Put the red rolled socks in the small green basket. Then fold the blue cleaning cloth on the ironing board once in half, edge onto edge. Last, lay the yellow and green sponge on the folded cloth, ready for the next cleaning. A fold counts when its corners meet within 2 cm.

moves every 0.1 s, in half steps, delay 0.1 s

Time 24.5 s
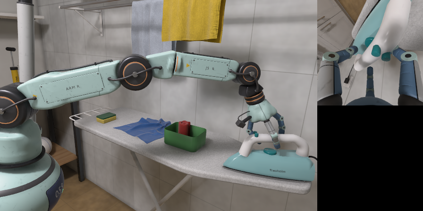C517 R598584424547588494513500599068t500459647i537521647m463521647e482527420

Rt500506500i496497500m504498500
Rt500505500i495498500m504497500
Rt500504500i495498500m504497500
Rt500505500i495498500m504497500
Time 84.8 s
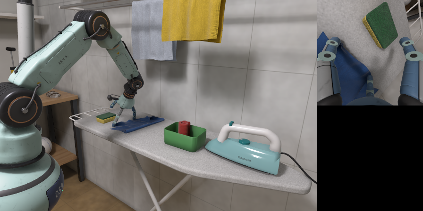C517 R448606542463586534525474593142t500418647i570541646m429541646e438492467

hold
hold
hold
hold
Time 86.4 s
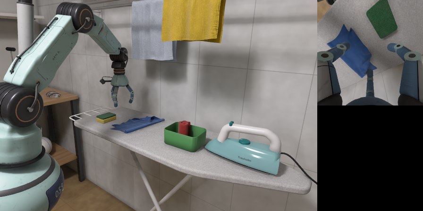C517 R450586544500600500524500597078t500446647i537522646m463522646e423486470

Rm486508501
hold
R502500499502498501500t500505500i498498500m502499500
R516502501504492501500t500508500i491494499m510495499
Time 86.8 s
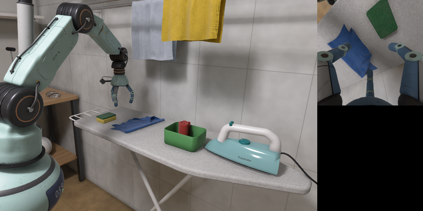C517 R449586544500600500523500597099t500442646i549529647m450528647e423486470

R533504501509486505500t500504500i496498500m503498500
R553508503517476507500t500508500i491495500m509495500
R567510505523464507500t500499500i502501500m498501500
R574510505529456507500
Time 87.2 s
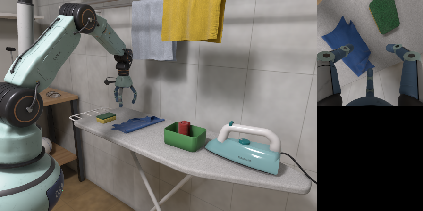C517 R458587544496600509509492599081t500451646i542524647m458524647e429487468

R578510504534452506500
R582514503534452504500
R582522503535454500500
R580536505530464498500
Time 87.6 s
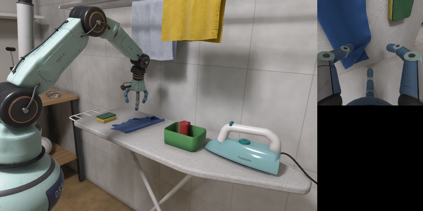C517 R475590546486595529476468592088t500448646i545526646m455526646e441492464

R571546506520476497500
R555542506511488499500
R534530504
R515516500
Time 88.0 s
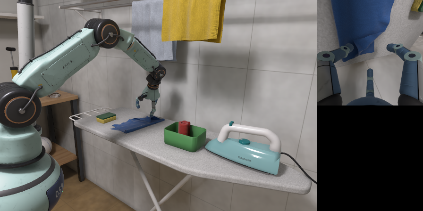C517 R489598547482590538462457582088t500448646i545526646m455526646e450502466

hold
hold
hold
hold
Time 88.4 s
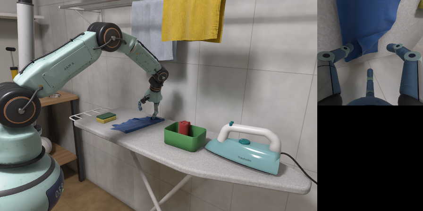C517 R490600547482590539462457582088t500448646i545526646m455526646e450502466

R501504502
R503508503
R503512503
R503512503
R501510502
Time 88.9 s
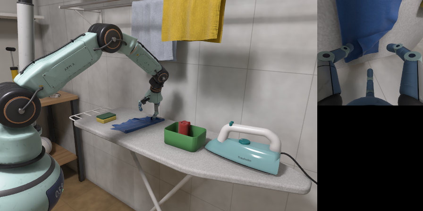C517 R491602547482590539462457582088t500448646i545526646m455526646e451504467

R501510502501500498500
R503510503
R501510502
R502512501
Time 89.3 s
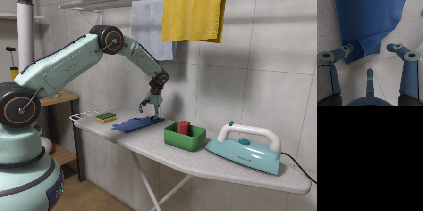C517 R491604548483591539462458582088t500448646i545526646m455526646e451505467

R500512500
R500512500
R500512500
R500512500
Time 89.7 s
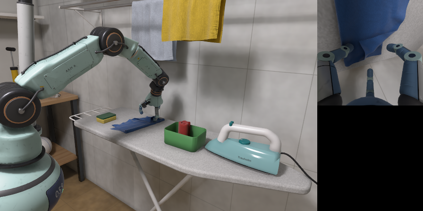C517 R491606548483591539462458582088t500448646i545526646m455526646e451506468

R499500502
R499498502t500498501
Rt500498501
hold
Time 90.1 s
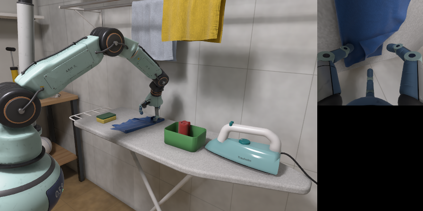C517 R491606548483591538462458582088t500448646i545526646m455526646e451506468

hold
hold
R498500501
R496498505499502502500
R494498515
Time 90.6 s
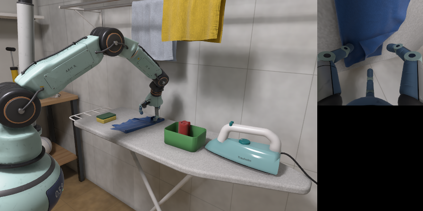C517 R491606548483591538462458582088t500448647i545526646m455526646e451506468

R489500522
R486500527
R483500528t500501499
R485500529
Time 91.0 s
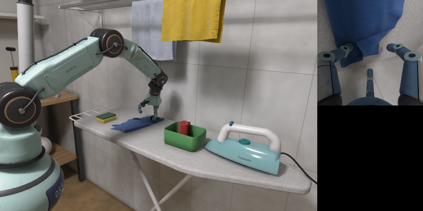C517 R489606553482591538463458583089t500447647i545526646m455526646e450508471

R485500529
R485500529
R485500529
R486500527
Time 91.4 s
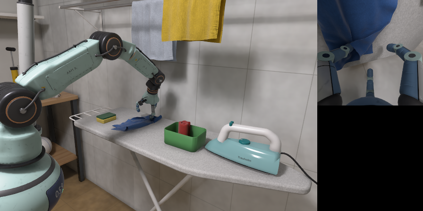C517 R486606559482591538463458583088t500448646i545526646m455526646e448511474

R485500529
R483500528
R483500528
R485500529
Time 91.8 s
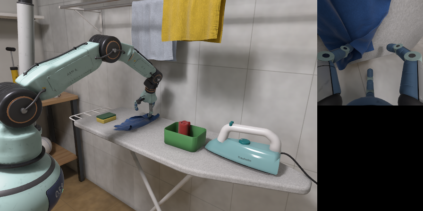C517 R482606565482591538463458583088t500448646i545526646m455526646e446514478

R485500529
R485500529
R485500529
R485498529
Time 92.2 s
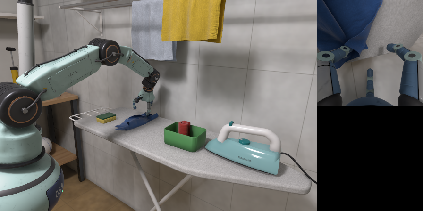C517 R479606572482591538463458583088t500448646i545526646m455526646e445518481

R486498527
R489484522
R492468514
R496460507
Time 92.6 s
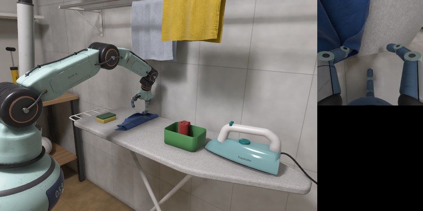C517 R477603577482591538463458583088t500448646i545526646m455526646e443520483

R498464501
R500478500
hold
hold
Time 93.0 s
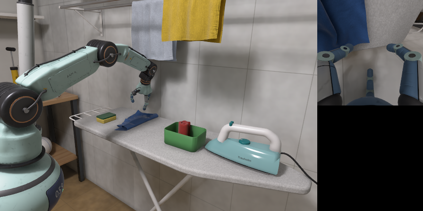C517 R476597578482591539463458583088t500448646i545526646m455526646e442518483

hold
hold
hold
hold
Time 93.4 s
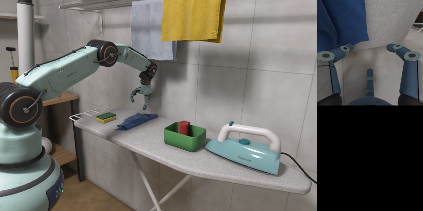C517 R476597578482591539463458583088t500448646i545526646m455526646e442518483

hold
hold
hold
hold
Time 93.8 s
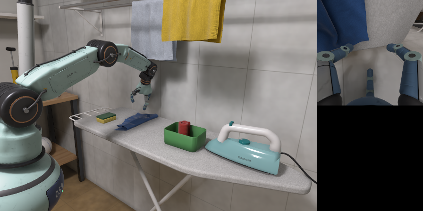C517 R476597578482591539463458583088t500448646i545526646m455526646e442518483

R496496484496500499500
R492492464495500496500
R483488439489502495500
R476486418481504492500
R472490404476504491500
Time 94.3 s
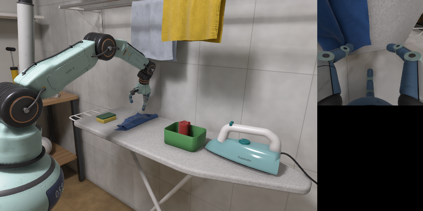C517 R473595568485593533463464585088t500448646i545526646m455526646e439504477

R469496393472504490500
R468500388470504487500
R468504390470504487500
R472506398472504490500
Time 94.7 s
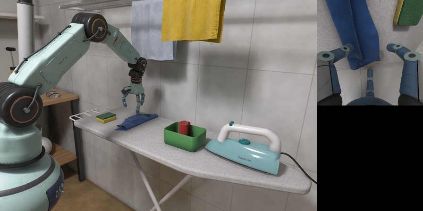C517 R467595544494599515464484592088t500448646i545526646m455526646e433489468

R475506409478504491500
R480504432485502494500
R486502454488500497500
R494502477
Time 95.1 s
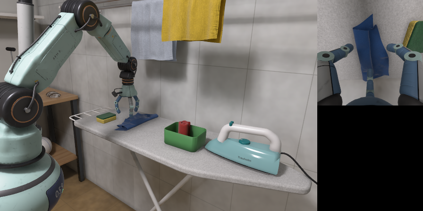C517 R461596526500600502465498594088t500448646i545526646m455526646e429482462

hold
hold
hold
hold
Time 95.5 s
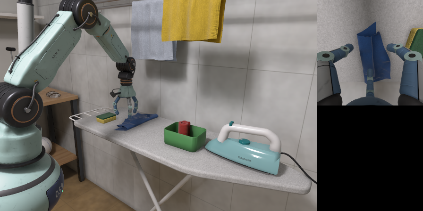C517 R461596525500600500465500594088t500448646i545526646m455526646e429482462

hold
hold
R515508500497502489500
R531516501496506478500
R544522500494508465500
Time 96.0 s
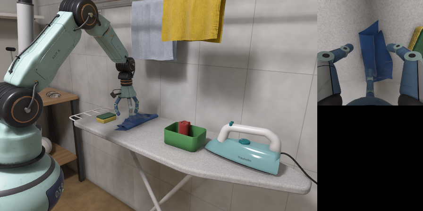C517 R464598525508600498467505594088t500448646i545526646m455526646e429483464

R552526501493510458500
R547522503496506470500
R539516503498502487500
R525510499
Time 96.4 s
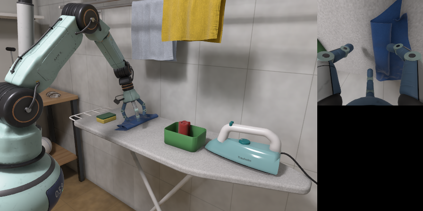C517 R475602525528596493474515595088t500448646i545526646m455526646e430487468

R508504500501500498500
hold
hold
hold
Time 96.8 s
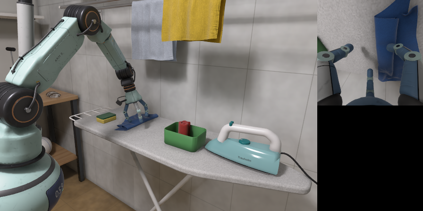C517 R476603525528596493474515595088t500448646i545526646m455526646e430488468

R500504500
R500510500
R500512500
R500512500
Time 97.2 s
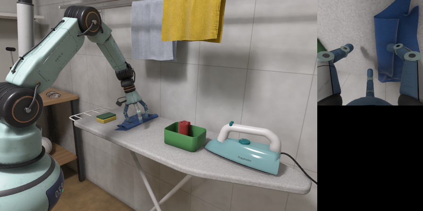C517 R476604525528596493474515595088t500448646i545526646m455526646e431488469

R500512500
R500510500
R500510500
R500512500
